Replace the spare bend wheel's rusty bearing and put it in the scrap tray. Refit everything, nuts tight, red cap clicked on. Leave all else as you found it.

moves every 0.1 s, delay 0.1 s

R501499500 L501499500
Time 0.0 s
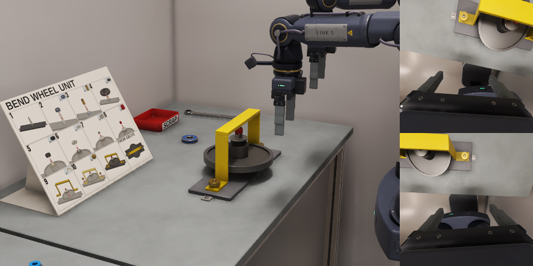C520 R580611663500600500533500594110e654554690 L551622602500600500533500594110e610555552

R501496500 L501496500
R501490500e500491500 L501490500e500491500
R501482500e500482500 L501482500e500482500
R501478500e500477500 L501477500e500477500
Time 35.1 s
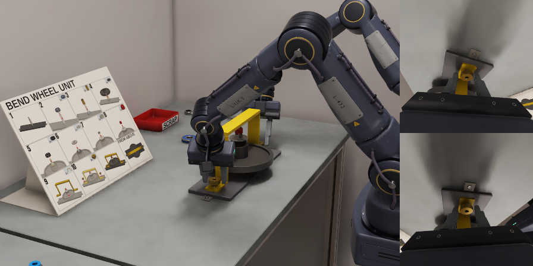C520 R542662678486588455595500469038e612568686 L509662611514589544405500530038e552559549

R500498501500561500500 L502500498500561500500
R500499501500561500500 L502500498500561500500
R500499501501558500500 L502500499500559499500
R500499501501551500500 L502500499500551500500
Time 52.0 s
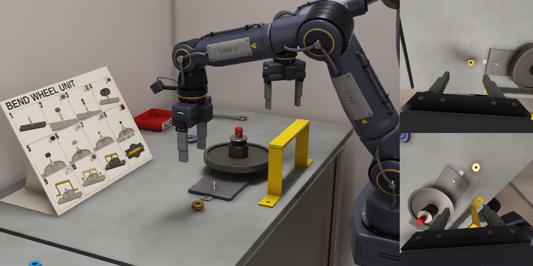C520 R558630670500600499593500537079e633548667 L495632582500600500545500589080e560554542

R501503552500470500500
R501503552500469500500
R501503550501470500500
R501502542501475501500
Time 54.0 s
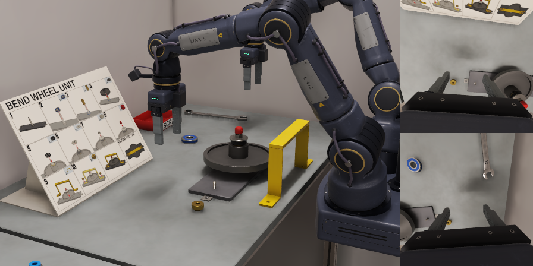C520 R541632737500600499545501589079e613554708 L478632612500600500545500589080e544553572

hold
hold
hold
hold
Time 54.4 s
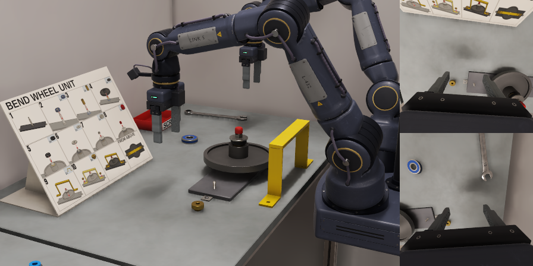C520 R541632737500600499545501589079e612554709 L478632612500600500545500589080e544553573

hold
hold
L513499508
L527498517
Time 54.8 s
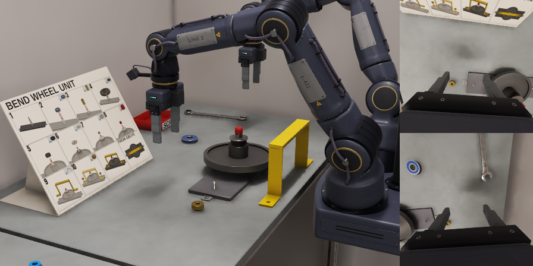C520 R541632737500600499545501589079e612554710 L478632612500600500545500589080e543554573

L539496526
L544496530500500500468
L547497531
L548497531
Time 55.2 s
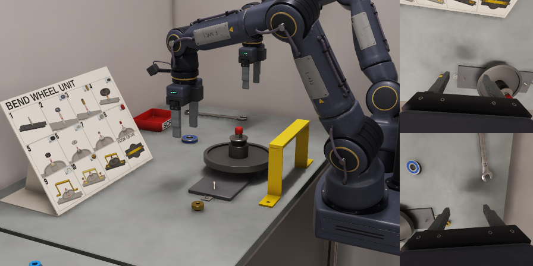C520 R541632737500600499545501589079e612554710 L492631622500600500545500589080e550550573

L548497532
L548497532
L545497529
L542500527
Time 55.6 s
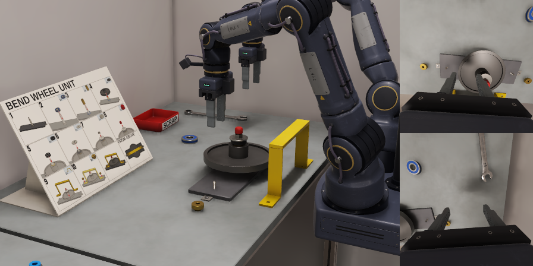C520 R541632738500600499545501589079e612554710 L512630636500600500545500589048e555547574

L530511519
L517522511
L506523503
L503519500
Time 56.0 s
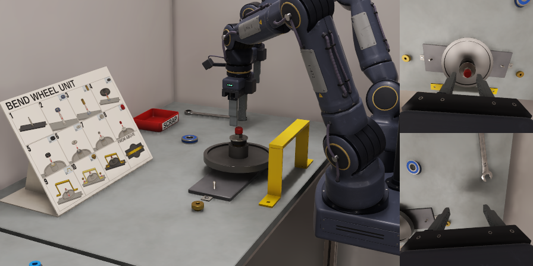C520 R541632738500600499545501589079e612554710 L525635644500600500545500589048e556547578

L501509499
hold
hold
L501500499500500500464
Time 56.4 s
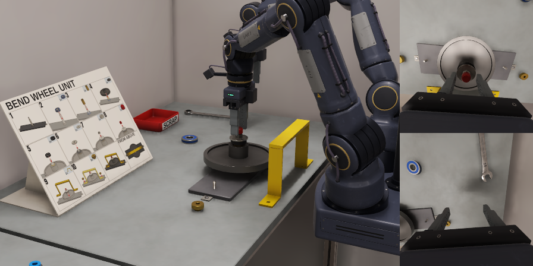C520 R541632738500600499545501589079e612554710 L525640644500600500545500589048e555547580

hold
hold
hold
hold
hold
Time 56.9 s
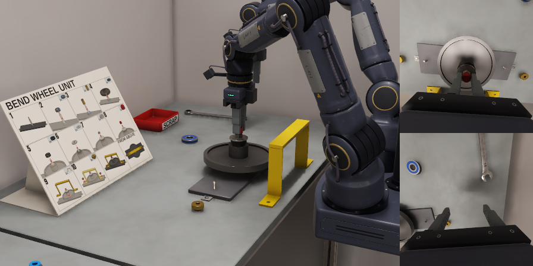C520 R541632738500600499545501589079e612554710 L525640644500600500545500589022e555547580

hold
hold
L501486500
L500474498500501500500
L495474491500504500500
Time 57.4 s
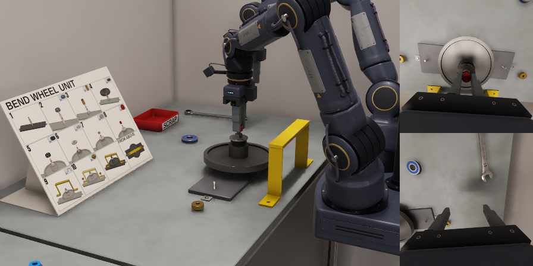C520 R541632738500600499545501589079e612554710 L525637645500600500545500589021e555547579

L489486483500507500500
L481502473500512500500
L475513465500516500500
L471519460500518500500
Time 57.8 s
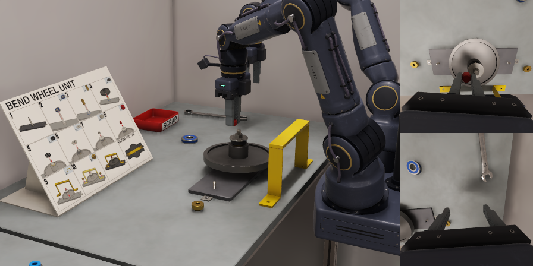C520 R541632738500600499545501589079e612554710 L520633636500600500557500582021e557547574

L471520460500519501500
L471520459500519501500
L471519459500519501500
L471519459500519500500
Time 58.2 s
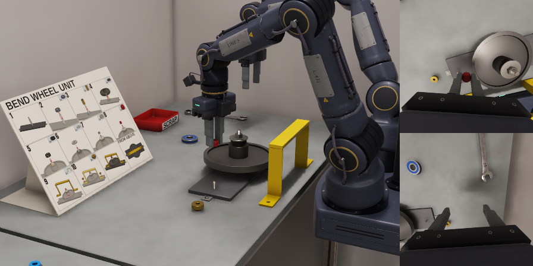C520 R541632737500600499545501589079e612554710 L507642620500600500577500564021e555548568

L471520459499520500500
L471520460499520501500
L471520460500519501500
L471520459500519501500
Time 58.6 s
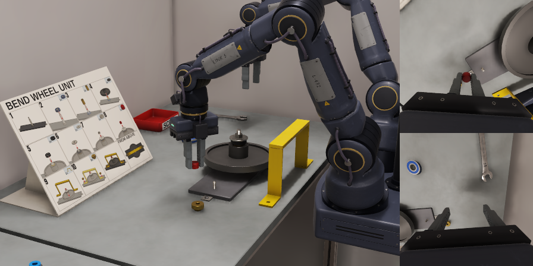C520 R541632737500600499545501589079e612554710 L494650603500600500592500540021e551551566

L471519460500519500500
L473519462500518500500
L475520465500517501500
L483522476500512501500
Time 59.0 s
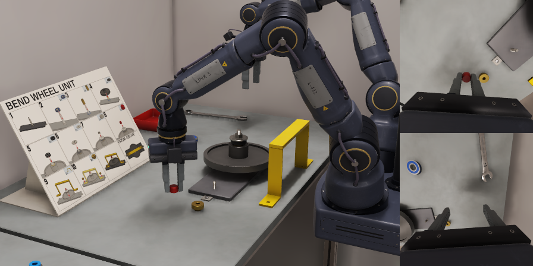C520 R541632737500600499545501589079e612554710 L482659586501600500599499514021e543556562

L492523488500506501500
L498520496
L501514499
L501507500
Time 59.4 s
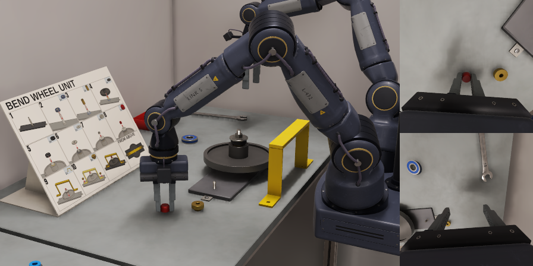C520 R541632737500600499545501589079e612554710 L478668581500600500600500506021e537560561

L501502500500500500523
hold
hold
hold
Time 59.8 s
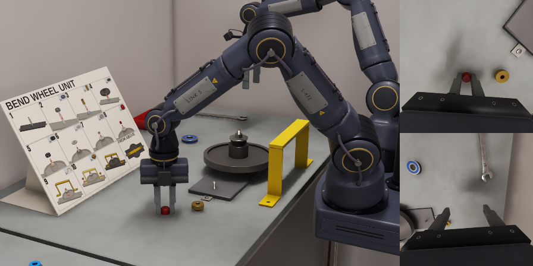C520 R541632737500600499545501589079e612554710 L478669581500600500600500506028e536561561

hold
L501499500
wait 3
L501485500
L501468500
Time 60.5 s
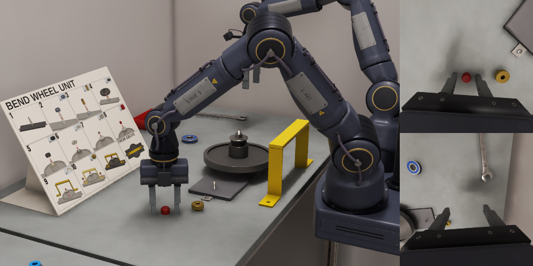C520 R541632737500600499545501589079e612554710 L478669581500600500600500506044e536561561

L501454500
L502447502500502500500
L506447507500507500500
L512450515500514500500
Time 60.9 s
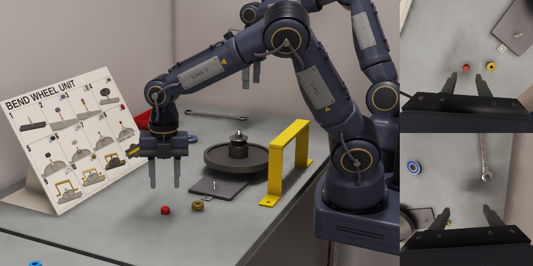C520 R541632737500600499545501589079e612554710 L479650582500600500600500504044e544556560

L520460526500525500500
L528472536499535500500
L532486542499540499500
L534494544500542499497
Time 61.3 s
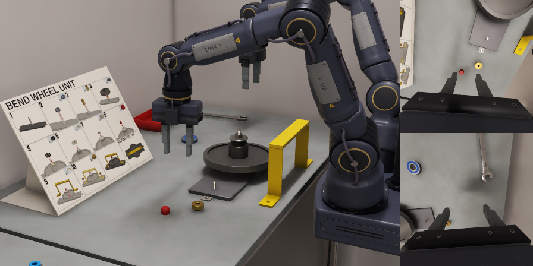C520 R541632737500600499545501589079e612554710 L488635594499600500593501464044e553551560

L534499544500542500500
L534500545501543500500
L534499545501542500500
L535499545500543500500
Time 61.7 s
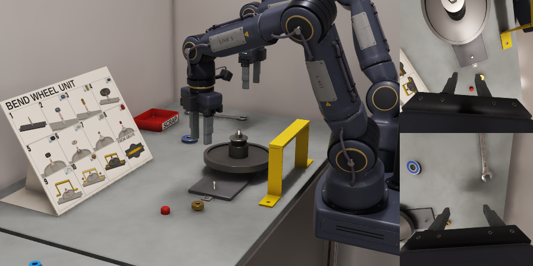C520 R541632737500600499545501589079e612554710 L502634613500600500555500416041e555550561

L535499544500543500500
L534500544500542499500
L533500543501541500500
L532500541501539500500
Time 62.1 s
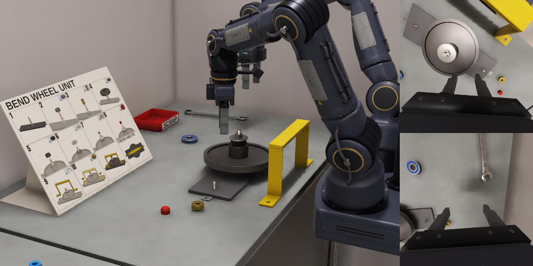C520 R541632737500600499545501589079e612554710 L516634632500600499495499400041e552550566

L526502532501531500500
L517503522500521500500
L509502510500511500500
hold
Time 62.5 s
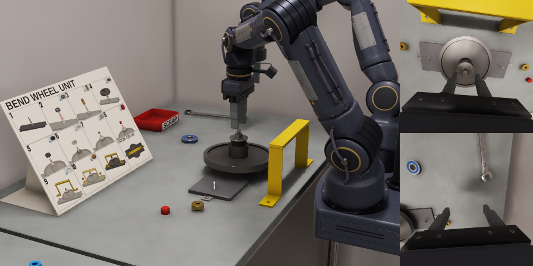C520 R541632738500600499545501589079e612554710 L525635644499600500455499410041e547552573

L501500499
hold
hold
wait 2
L500508499501499499500
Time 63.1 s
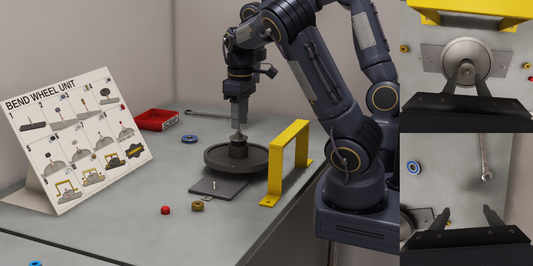C520 R541632738500600499545501589079e612554710 L526636645500600500455500411041e546552573

L500517499
L501519499
L501514499
L501507499
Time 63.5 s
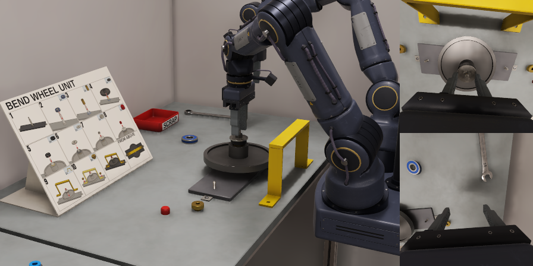C520 R541632738500600499545501589079e612554710 L526641645501600501455501411041e544553574

hold
hold
L501499499500500500469
hold
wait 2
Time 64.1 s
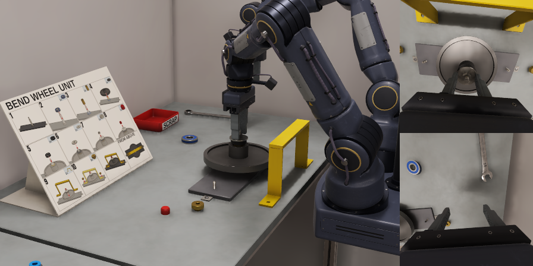C520 R541632738500600499545501589079e612554710 L526643644501600501455501410041e544553574

hold
hold
hold
hold
L501499500500478500500
